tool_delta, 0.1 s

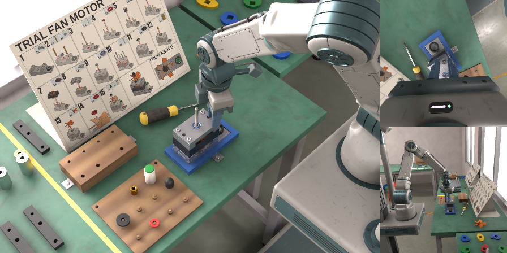R 61 1007 823, 0 100 -1, 27 -1 -96, 19. Base. Camera 1117, 0 78 62, 100 0 0

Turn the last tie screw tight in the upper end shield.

R500500500500500443500
